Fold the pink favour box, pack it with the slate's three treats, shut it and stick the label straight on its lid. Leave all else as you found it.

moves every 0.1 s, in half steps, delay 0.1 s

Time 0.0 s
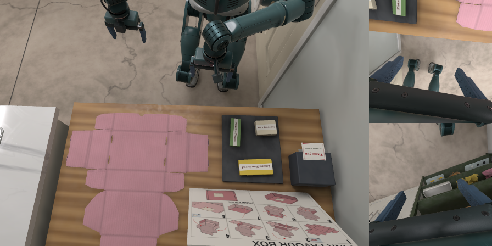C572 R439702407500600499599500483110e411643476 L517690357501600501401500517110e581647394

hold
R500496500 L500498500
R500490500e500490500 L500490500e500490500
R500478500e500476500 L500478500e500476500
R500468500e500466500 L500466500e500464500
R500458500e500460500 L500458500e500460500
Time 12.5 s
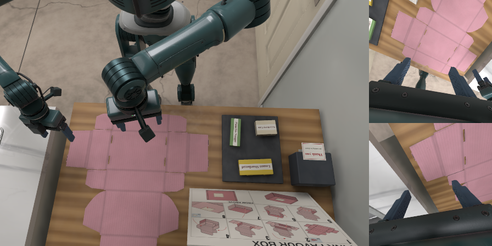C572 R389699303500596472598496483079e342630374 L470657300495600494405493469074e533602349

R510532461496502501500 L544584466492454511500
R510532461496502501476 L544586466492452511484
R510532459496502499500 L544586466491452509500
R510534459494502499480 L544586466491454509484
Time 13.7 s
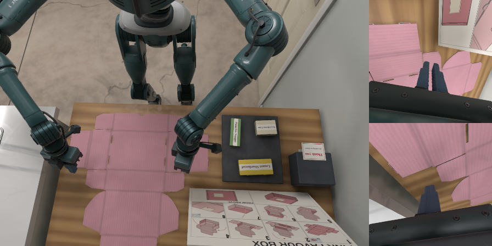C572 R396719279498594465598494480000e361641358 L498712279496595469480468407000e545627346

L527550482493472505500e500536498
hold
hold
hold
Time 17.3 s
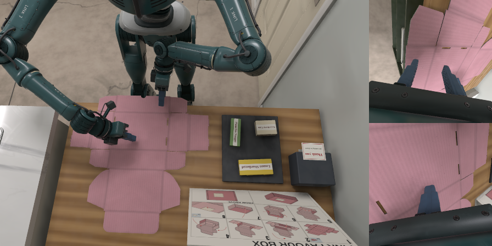C572 R445724311553585498585447497000e363653359 L466722354488586451497450413051e533649344

L453520539
hold
hold
hold
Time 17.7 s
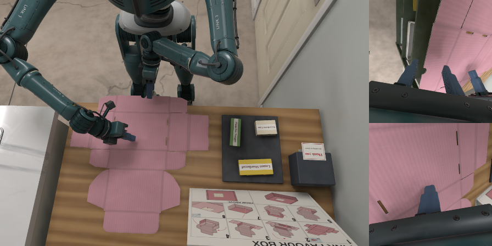C572 R445725311553585498585447497000e363653359 L460725358488586451497450413051e525654344

hold
hold
R504518499 L499512492
R507534497500498500500 L498522484
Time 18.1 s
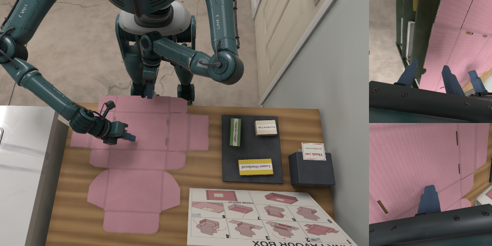C572 R445726311553585498585447497000e363653359 L460725358487586451497450413051e525654344

R506536499 L497526477
R502526498 L497524477500498500500
R500514500 L497524479
L499522480
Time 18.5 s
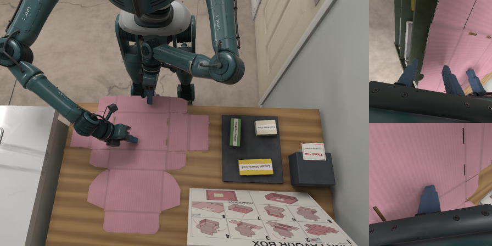C572 R446730311553585498585447498000e365656359 L459731353488586450498450414051e526656344

R500514502 L499500482
L498474486500502502500
L498460488501504504500
L498458484503504507497
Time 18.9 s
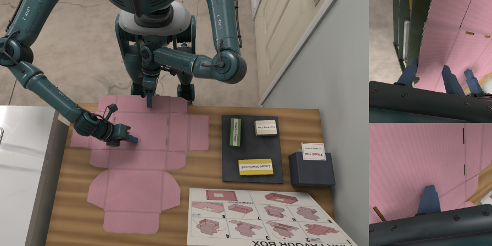C572 R446730311553585498585447498000e365656359 L459728351486586451497451413052e528653344

L497458477505502507500
L494460471507502507494
L496466461511504508500e536454500
L497470451515504510495
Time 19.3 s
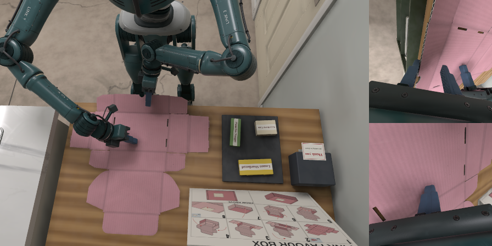C572 R446730310553585497585447498000e365656359 L459720347481589458497457410044e535645344

L500478445520504513500
L506488444524506516496
L508498445524506518500
L506502446524504518500
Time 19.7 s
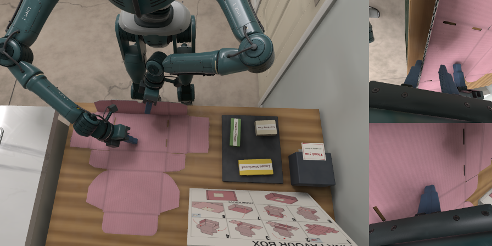C572 R446730310553585497585447498000e365656359 L460717338469592474497472404037e546639347

L504508446518504517497
L503512452512502514500
L505510470
L504506486502500502500
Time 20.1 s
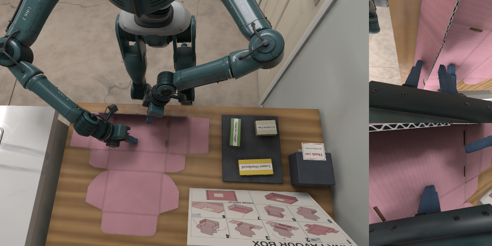C572 R446730310553584497584447498000e365656359 L460719330460590485497482402034e550640348

hold
L503502496498500498500
L500502512500498490500
L498506528505498483496
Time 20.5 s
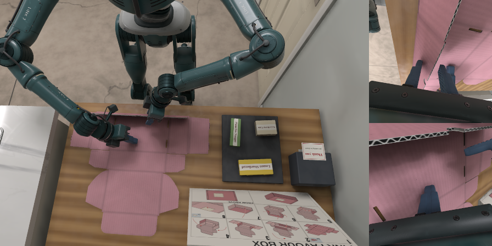C572 R446730310553585497585447498000e365656359 L460719331462591485497483402034e550639348

L494516538513498480500e460492484
L491524535517498480483e454498483
L486524528512498488500e462502486
L483520520505498495487
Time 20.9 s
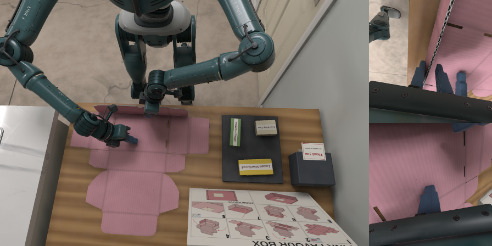C572 R446730310553584497584447498000e365656359 L458723338474596494497492400016e541639345

L488508510
L495504505500500500492
L499502504
hold
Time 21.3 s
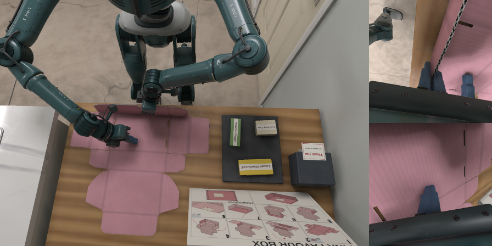C572 R446730310553585497585447498000e365656359 L457724340474596493496492400003e539640344

L502502502
hold
hold
R473480506506504501500
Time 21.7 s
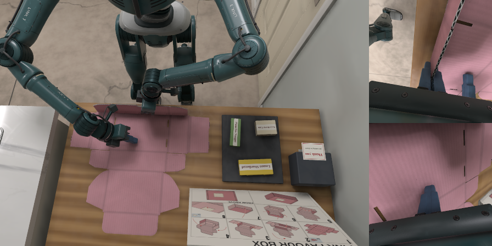C572 R446730310553585498584447498000e365656359 L457724340474596493496492400002e539640344

R445448506510510500510
R430432497517522495509
R432442496528534490516
R431450491536546487500
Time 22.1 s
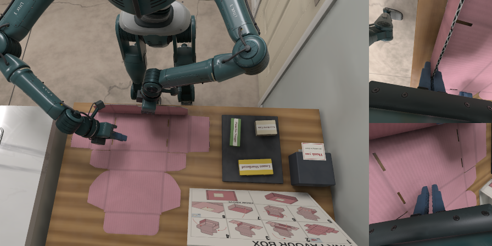C572 R433719310556583500581446478008e355651364 L457724340474596493497492400002e539640344

R427454489541552486516e461476530
R427456489543554484500
R429456489545554485508
R433462490547552487500
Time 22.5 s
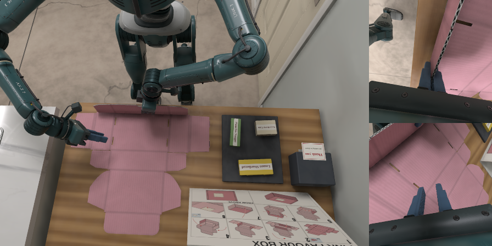C572 R418709308564577501558453434032e347647370 L457724340474596493497492400002e539640344

R437466488547550487505
R445472492550548487500
R452476495552546488505
R460482496554544488500
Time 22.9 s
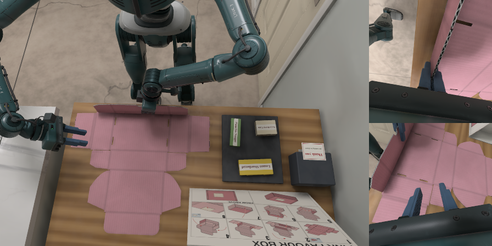C572 R406703306571571504526479406042e344645373 L457724340474596493497492400002e539640344

R464488497555542486503
R470492497557538486500
R474494498559536487503
R478494499559536485500e512504486
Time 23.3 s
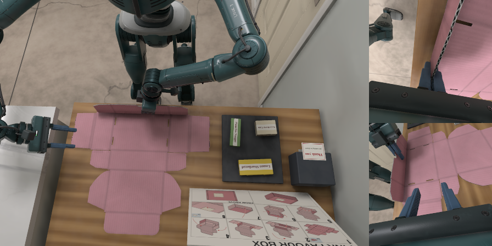C572 R400700305578562510497519402048e346646372 L457724340474596493497492400002e539640344

R480498501559536485500
R482498499559534485500
R482500499561532485505
R484500498561532485500
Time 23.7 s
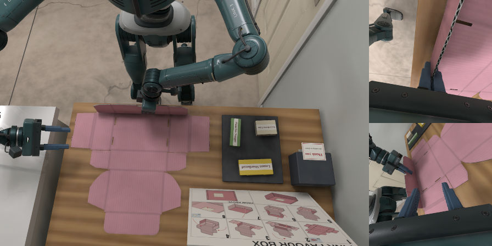C572 R396700305587548513478560423053e348649369 L457724340474596493497492400002e539640344

R484500498561534485500 L502496502502502502500
R484500498561534485500 L507474505507510509500
R482500497561534483505 L511446510512518516500
R483500495559534483500 L515432510513524520500
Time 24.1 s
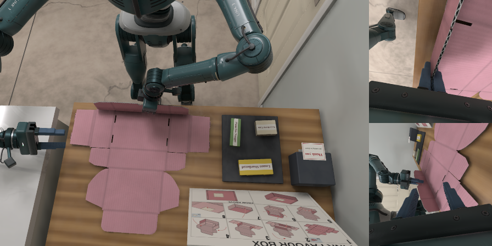C572 R392699305594534509471589465058e350653369 L458718341469595499491496401002e545637346

R483500495559534485500 L518434513515526522500
R481500495561534485500 L518438513517528523500
R483502495557530484500 L518448515515526522500
R488502496536518489500 L511470510510516514500
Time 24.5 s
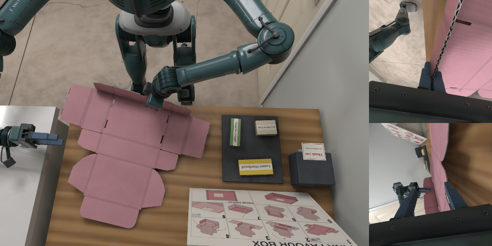C572 R389699304597523498477597512058e348655372 L462705344455588516472503404002e557636352

R496500497512508498503e496494501
R500500500502502500500 L500500500502502502500
hold
L500500500
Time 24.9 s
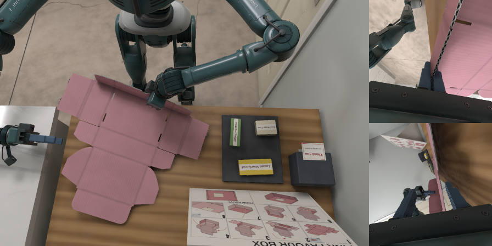C572 R388700304598522496479596519061e348655372 L463704344453587519469504405002e558637353

L498500500500500500500
hold
L500500500
hold
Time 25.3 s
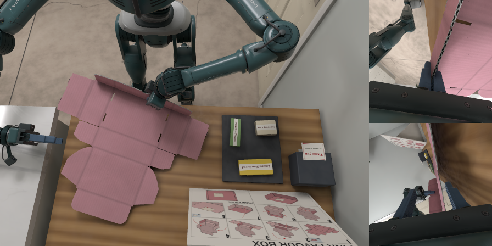C572 R388700303598522496479596519061e348655372 L462704344454587519469504405002e558637352

R506504501500500500497
R536520503
R568536506502500498495
R585538503
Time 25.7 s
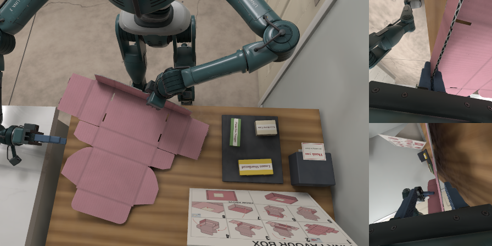C572 R395703304598521496480596519053e348656372 L462704344454587518469504405002e558637353

R581532498500500500492
R569526496500500500500
R557522499500502500485
R543518496500502500500
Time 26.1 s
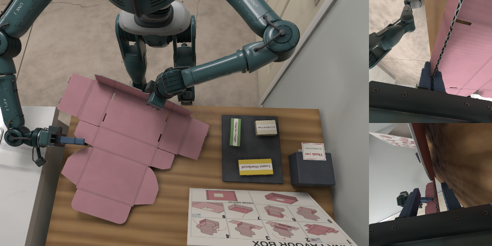C572 R410709304598521496480596519036e351660371 L463704344454587518469504405002e558637353

R535514497
R520510499
hold
R500500500
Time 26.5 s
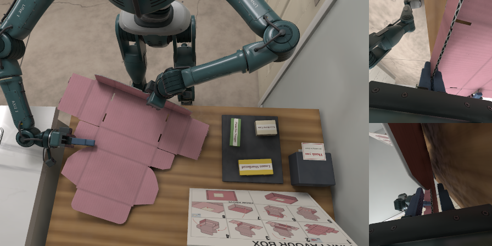C572 R415711304598521496480596519030e352661370 L463704344454587518469504405002e558637353

R500498500500500500470
hold
hold
hold
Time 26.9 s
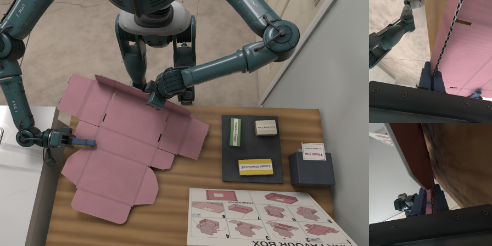C572 R415711304598521496480596519009e352661370 L463704344454587518469504405002e558637353

hold
hold
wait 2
L500500500502500500532
hold
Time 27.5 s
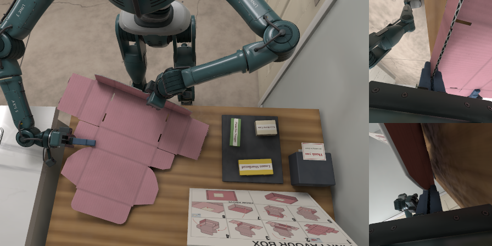C572 R415711304598521496480596519003e352661370 L463704344454587519469504405006e558637353

R500500500
R500500500
hold
hold
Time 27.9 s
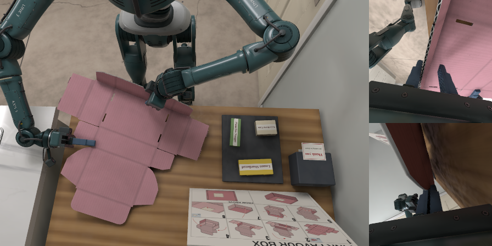C572 R415711304598521496480596519003e352661370 L462704344453586519469504405034e558637353

R502500498492496501500 L511482496
R505500497475492502500e507498493 L532450491498496498500
R509500495461490502500 L552446492497486491505
R511500496457490504500 L560474503497472481500
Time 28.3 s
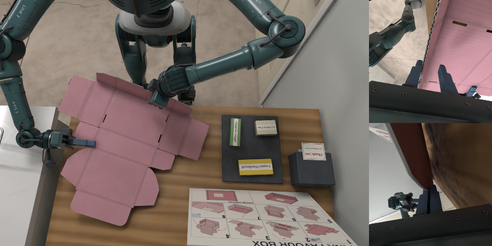C572 R416711303598521496479598503003e353661369 L468696343455588516473504404039e563632356

R509502497457490504500 L563508514496458473505
R509502495457490504500 L564530520495448469500
R510502498457490504500 L565538524493444467505
R512500498459490504500 L567542526493444465500e502486502
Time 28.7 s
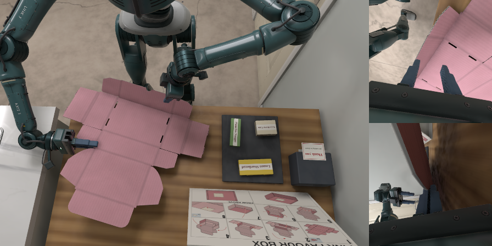C572 R418711302598520497480594471003e355663369 L482701347472596500509502400049e568627360

R510502498459492506500 L567542526493444465505e495492495
R510502498457490506500 L566540528493442467500e485500490
R510502498456490507500 L551530522494454473500e486500486
R512504498456490507500 L526516512
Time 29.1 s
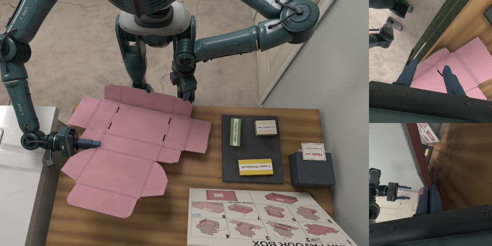C572 R420711302598520498482581444003e356665369 L495709353497599489545491411054e566627359

R513506496456490507500 L508504503501494496500
R513506496456490507500
R515506496454488507500 L500500500
R517506496455488505500
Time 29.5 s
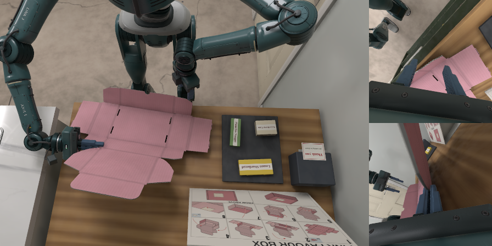C572 R423712302597522499485559420003e358666368 L496709353499599489547491412054e566627359

R516508498457488506500
R514508498457490506500
R514508500457490506500e500502500
R514508504455492505500e493500505
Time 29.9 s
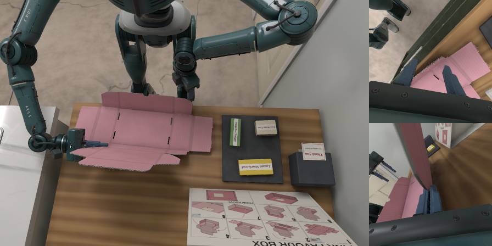C572 R426713301597524500492531405003e359667368 L496709353499599489547491412054e566627359

R511510508455494505500
R509510509457494506500
R507508507465494505500
hold
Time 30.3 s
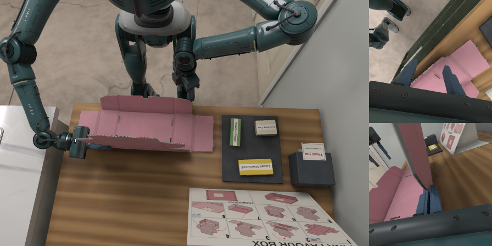C572 R429715303597525497496502400003e357669370 L496709353499599489547491412054e566627359

hold
hold
L484508510504472503500
L471516518505446505500
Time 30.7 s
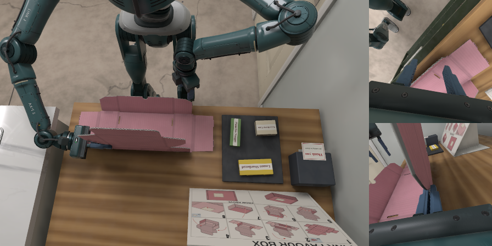C572 R429715303597525497496501400003e357669370 L495710354499600490553492416054e565628358

L466520523507434505500
L468522521507436505500e467524477
L474530512506444503500e469528479
L480536499504456503500e478530486
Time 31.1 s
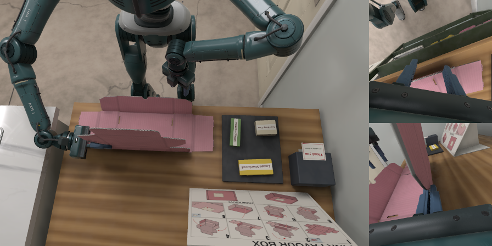C572 R429715303597525497496501400003e357669370 L488715358500600495585497447054e558634352

R500500500 L487536478502476502500
L494530461502494502500
L496518449500508500500
L495506443498518500500
